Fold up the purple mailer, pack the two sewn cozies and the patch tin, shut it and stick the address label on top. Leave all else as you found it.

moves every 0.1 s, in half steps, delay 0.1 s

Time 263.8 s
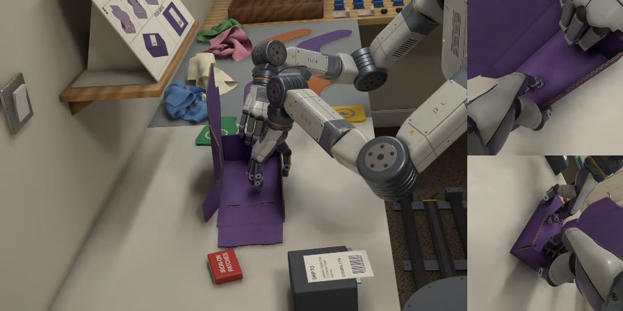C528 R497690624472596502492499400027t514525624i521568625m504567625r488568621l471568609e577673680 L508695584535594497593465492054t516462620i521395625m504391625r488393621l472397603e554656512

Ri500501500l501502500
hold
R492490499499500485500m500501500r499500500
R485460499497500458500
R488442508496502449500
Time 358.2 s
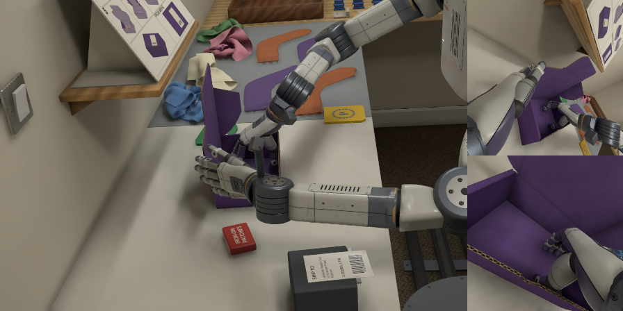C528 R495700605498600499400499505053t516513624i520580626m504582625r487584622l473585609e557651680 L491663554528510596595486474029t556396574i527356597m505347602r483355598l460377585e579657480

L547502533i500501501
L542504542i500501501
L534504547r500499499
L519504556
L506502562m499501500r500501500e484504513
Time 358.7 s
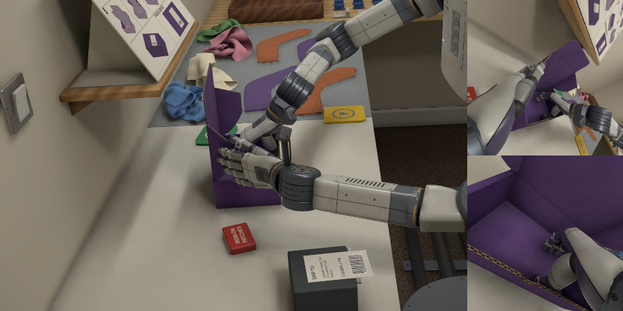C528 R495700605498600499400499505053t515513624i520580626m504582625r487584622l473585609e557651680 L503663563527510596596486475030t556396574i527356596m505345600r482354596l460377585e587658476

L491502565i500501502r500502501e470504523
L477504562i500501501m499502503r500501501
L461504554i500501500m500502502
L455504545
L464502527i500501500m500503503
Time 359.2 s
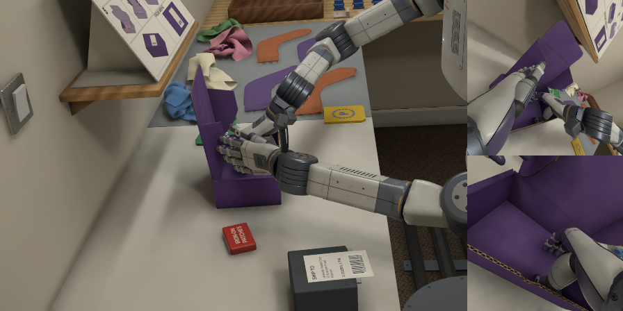C528 R495700605498600499400499505053t516513624i520580626m504582625r487584622l473585609e557651680 L500663575527509596596486475029t556396574i527358600m504345600r482355597l460377585e581659481

L481504512i500501500m500502503
Li500497496m500501501
Lm500501501
Lm500499499
Lt499500500m500499500
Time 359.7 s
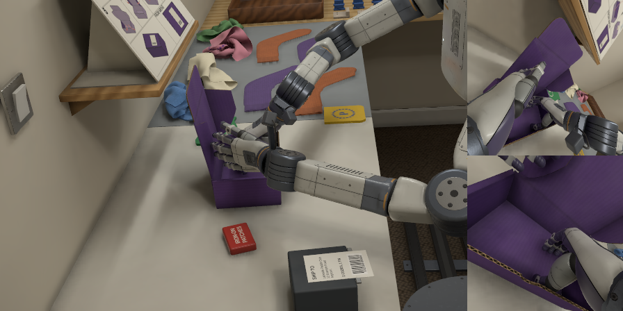C528 R495700605498600499400499505053t516513624i520580626m504582625r487584622l473585609e557651680 L497663579528509596595486474026t556396574i526360602m504350605r482355598l460377585e577660485

L509504488m500499499
L532504465m500497497
L540504440m500498498
L527502423m500496496
L511500419
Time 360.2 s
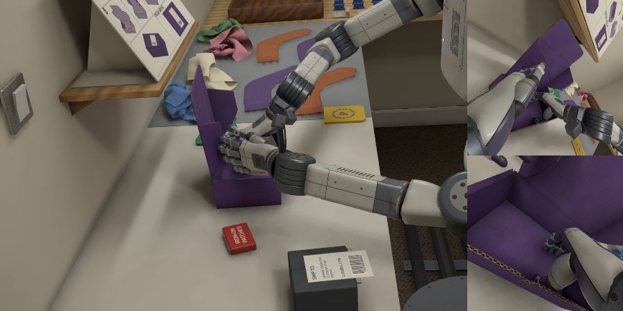C528 R495700605498600499400499505053t516513624i520580626m504582625r487584622l473585609e557651680 L503663571527510596596486474027t555396574i526360601m504347603r482355598l460377585e585659477

L507498419m500499499e532480465
L516492423m500499499
L534486427
L547482432
L552484436
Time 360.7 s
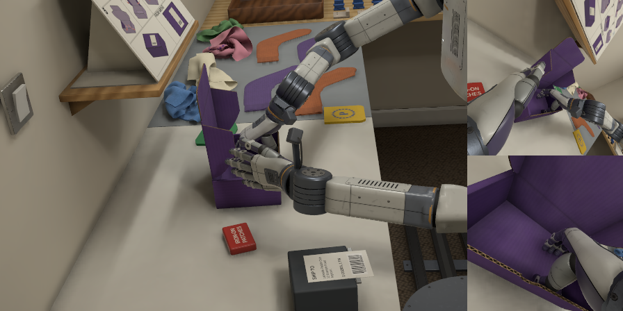C528 R495700605498600499400498505053t516513624i520580626m504582625r487584622l473585609e557651680 L509660552527510596596486474028t555396574i526360601m504345601r482355598l460377585e597652468

L541488449
L521494472
hold
hold
hold
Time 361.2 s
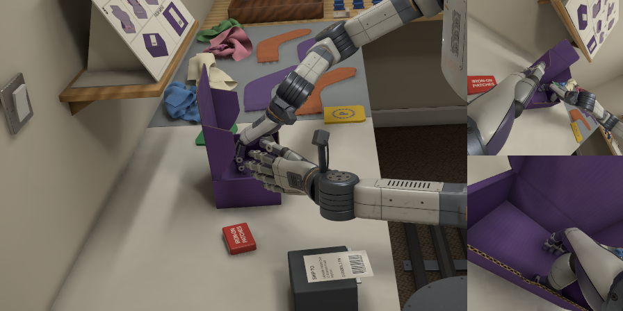C528 R495700605498600499400499505053t516513624i520580626m504582625r487584622l473585609e557651680 L517658543528509596595486474029t555396574i526360601m504345600r482355598l460377585e603648463

R502506505
R505480504
R509436504e489470513
R518392503t500498501e483454517
R537382514e488454525
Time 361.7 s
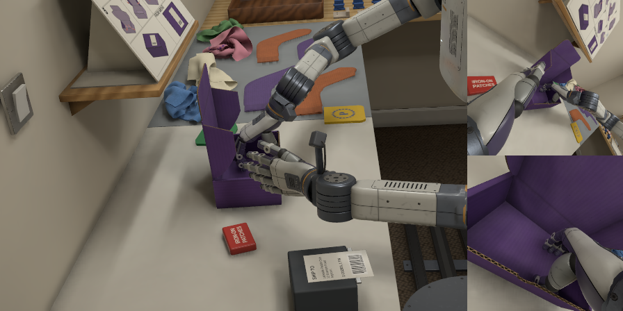C528 R496693606499600500400499505056t515512624i521582626m504583625r487584622l473585609e555646682 L516658543528509596595485474029t555396574i526360601m504345600r482355598l460377585e603648463

R553400531500504500500t500499500e502464539
R556444568501508498500e527478566
R545482600501510498500e549486587
R512504622501510498500
R472508624499510497500
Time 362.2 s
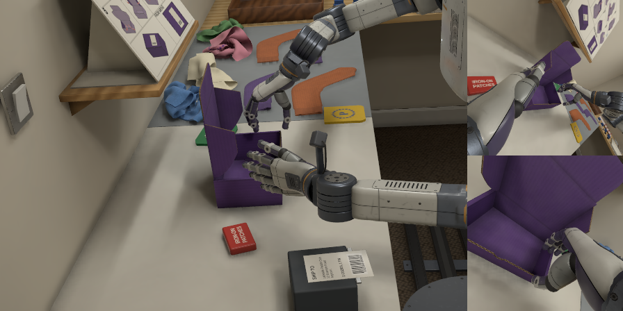C528 R507676621499600500401499511057t515511624i521582626m504583625r487584622l473585609e563641698 L516658543528509596595486474029t555396574i526360601m504345600r482355598l460377585e603648463

R440510619499510497500
R424514610501510498500
R414514604501510498500e516482525 L498502499
R408514602500510500500e504482512
R404516601500510500500
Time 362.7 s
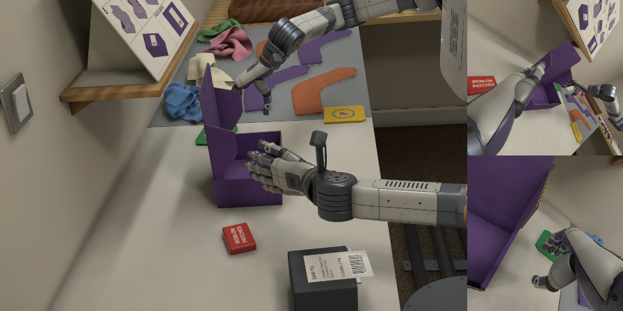C528 R490679648501600499402501519057t515511624i521582626m504583625r487584622l473585609e569636708 L516658543528509596595486474029t555396574i526360601m504345600r482355598l460377585e603648463

R406518595500510500500
R422518577500510500500
R441516559501510503500
R469510531
R487504512
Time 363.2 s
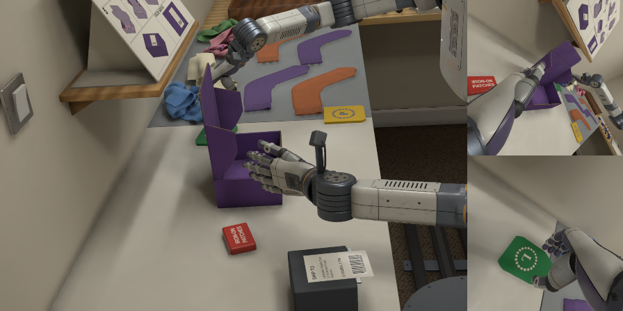C528 R471683668501600499404501527057t515511624i521582626m504583625r487584622l473585609e566636705 L516658543528509596595486474029t555396574i526359601m504345600r482355598l460377585e603648463

R497500501
R500500500500500500500
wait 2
Rt500498500i500503499m500501500
Rt500488500i501516497m500509499r500503500l499501500 Li500501500
Rt497472496i500529492m500521496r500514498l499509498 Li500497496
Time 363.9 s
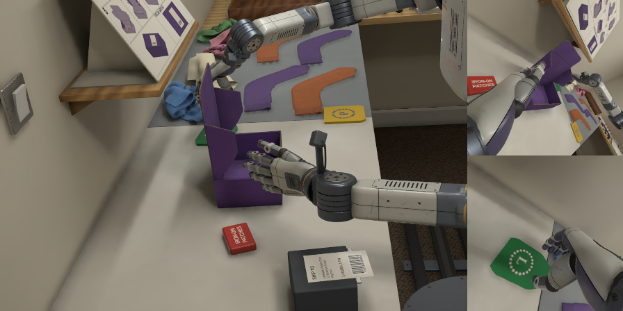C528 R471683669501600499404501527059t515510624i521584625m504583625r487584622l473585609e566636705 L516658543528509596595486474029t555396574i526359601m504345600r482355598l460377585e603648463

Rt498462488i500538486m500537488r500528494l498521492
Rt501466484i500533484m500536485r500538486l498530483
Rt501478485m500524489r500529488l498529479
Rt501490491m500513492l499518484
Rr500510494 Li500501500
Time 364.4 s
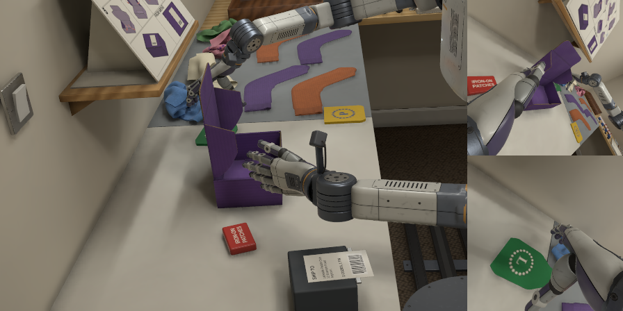C528 R471683669501600499404501527096t515466609i521629608m504626611r487624609l470617592e566636705 L516658543528509596595486474029t555396574i526359601m504345600r482355598l460377585e603648463

Rl499504495 Li501497496
R498510499t501508507i500487510m500489510r500491508l502495505
R498530499500502500500t500512509m500488510l502495505
R498552499t500512509i500488509m500488509r500491507l501495505
R498568499500502500500r500495503l500497503 Li500501500
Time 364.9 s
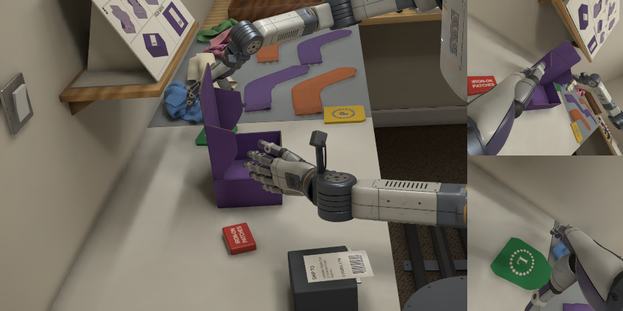C528 R470687669500600499404501528096t515472614i521619616m504620617r487620614l472616593e566638704 L516658543528509596595486474029t555396574i527359600m504345600r482355598l460377585e603648463

R496568499500502500500i500497501m500498500r500498501e499522487 Li500497496
R498560499t500494496i500500501m500499500e500518489
R500540500t500497498
R503522499t500500499i500501500m500500501
R500506500
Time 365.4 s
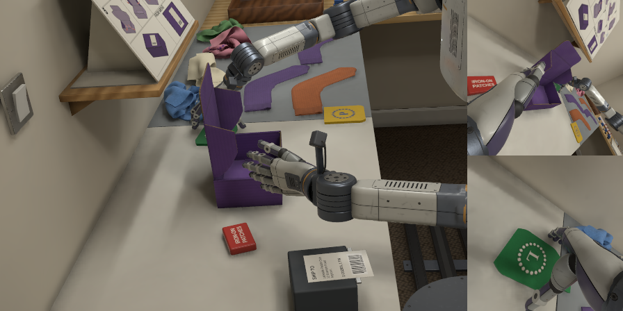C528 R470700669501600499404501529096t515473614i521617618m504616618r487617616l472614595e566642702 L516658543528509596595486474029t555396574i526359601m504345600r482355598l460377585e603648463

Rt500503502 Li500501500
Rt500508504i500494502m500497501 Li500497496
Rt500499500i500500499m500501500
Rt500500501i500501500m500501500
Rt500506504i500492505m500489505r500488506l500489508
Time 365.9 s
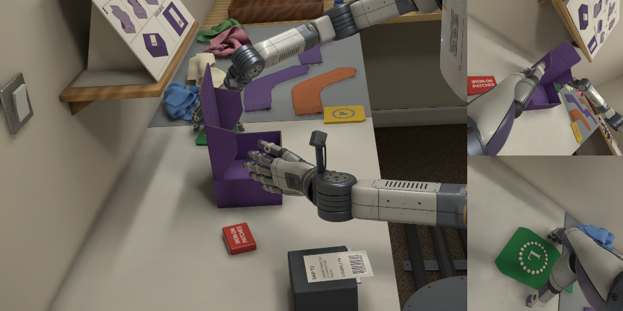C528 R470701669501600499404501529096t515479618i521614619m504616620r487617616l472614595e566642701 L516658543528509596595486474029t555396574i526359601m504345600r482355598l460377585e603648463

Rt500511506i500490506 Li500501500
Ri500487506m500488505r500488505l500490507 Li501498497
Rt500513504i500488503m500491502r500490501l501490506 Li500501500
Rt500512502m500488501r500487500l501491505 Li501495494
Ri500486500m500487500r500488500l500491504
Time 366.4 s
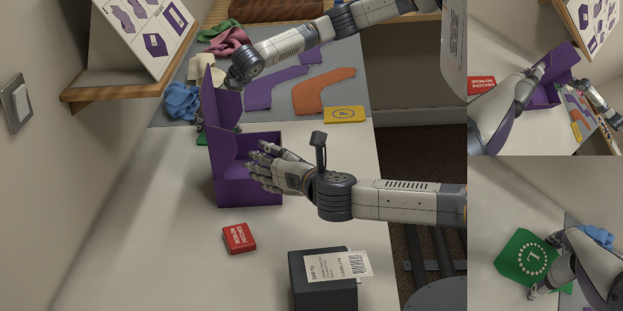C528 R470701669500600499404501529096t515491624i521600625m504603625r487601622l472599605e566642702 L516658543528509596595486474028t555396574i526362603m504345600r482355598l460377585e603648463

Rt500505500i500488500m500488500r500488500l500491503
Rt500512500i500488500m500488500r500487500l500488502
Rt500514500i500487500m500488500r500488500l500489500 Li500501500
Rt500514500i500487500m500488500r500488500
Rt500499500i500488500m500488500r500488500l500491499
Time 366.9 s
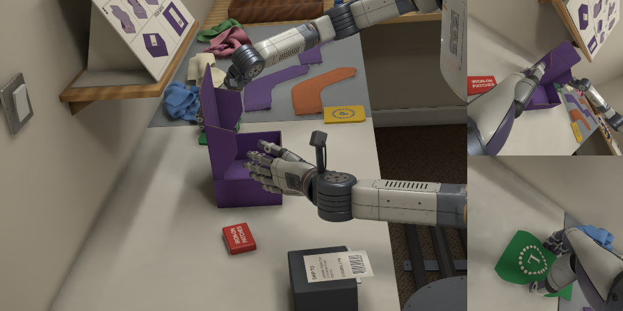C528 R470701669500600500404500529069t515502624i521585625m504586625r488582621l473580609e566642702 L516658543528509596595486474028t555396574i526360602m504345600r482355598l460377585e603648463

Ri500488500m500488500r500489500l500495500 Li500495494
Ri500501500m500488500r500495500l500494500
Rt500510501i500500499m500502500r500502500l500502500
Rt500518500i500498499m500502499r500503500
Rt500523500i500492499m500501499 Li500501500
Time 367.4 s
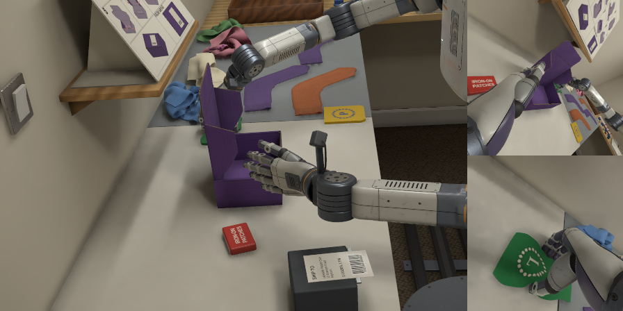C528 R470700669501600499404501529066t515498624i521581625m504577626r488574622l473575609e566642702 L516658543528509596595486474029t555396574i526359600m504345600r482355598l460377585e603648463

hold
Rt501518500i500491500m500495500r500498500l500498500
Rt501517499i500491499m500495499r500496500l500497500 Li501495494
Rt501517499i500491499m500494499l500497500
Ri500492499m500494499r500495500l500497500
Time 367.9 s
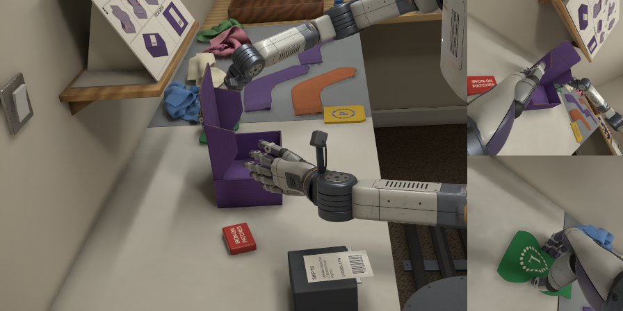C528 R470700668501600499404501529053t515509624i521576625m504577625r488575622l473575609e566642702 L516658543528509596595486474027t555396574i526362603m504345600r482355598l460377585e603648463

Rt501515498i500492499m500494499r500495500l500496500
Rt501514498i500492499m500494499r500495500l500496500
Ri500492499r500496500l500496500 Li500501500
Rt501511499i500492499m500494500r500496500l500496500 Li500497496
Rt501510499i500493499m500494500r500496500l500496500
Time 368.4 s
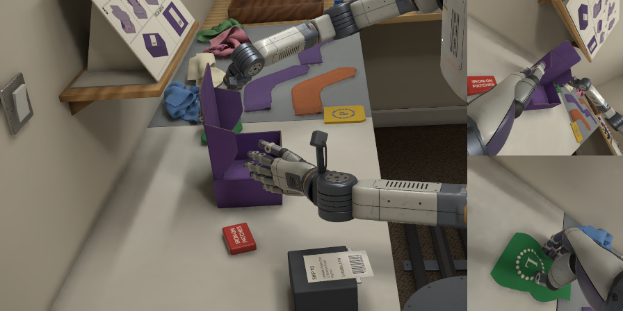C528 R470700669501600499404501529033t515521623i520567624m504571624r488567622l473569609e566642702 L516658543528509596595486474028t555396574i526361602m504345600r482355598l460377585e603648463

Rt501510499m500494500r500496500l500496500
R500510500t501510499i500495500m500494500r500496500l500496500
Rt501510498i500495500m500494499r500496500l500496500
Rr500495500l500497500 Li500501500
Rt500507499m500495499r500495500l500497500 Li501497496
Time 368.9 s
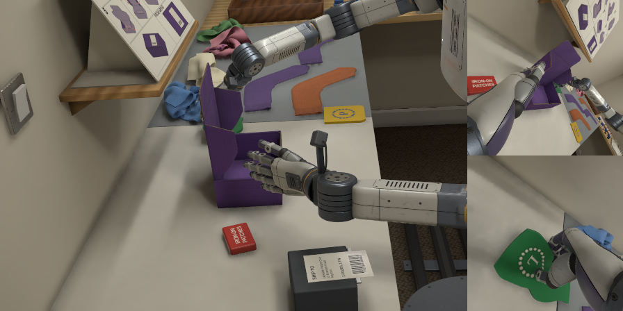C528 R470700668501600499404501529024t516525624i520561624m505566625r487563622l472564609e566642702 L516658543528509596595486474029t555396574i526359600m504345600r482355598l460377585e603648463

Rt500503500i500499500l500497500 Li501497496
Rt499500501i500500501m500497500r501496499
Rt499499501r501496499l500498500
Rl500498500
Rm499497500r500495499l500498500 Li500497496
Rl500498500
R502508501
R502490501m500498500r501496499l500499500
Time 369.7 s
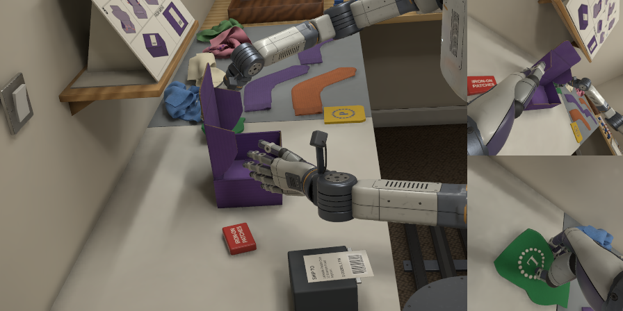C528 R470699669500600499404501529019t516526624i520560625m504562625r487558622l472558609e566642702 L516658543528509596595486474029t555396574i526359601m504345600r482355598l460377585e603648463

R502468501i501499500l500499500 Li500501500
R498436499 Li500497496
R498416499i500499500m500499500r500498500l500499500
R500418500t500501500i500499500m500499500l500499500
R502438501t500498500i500511500m500509500r500511500l500514500
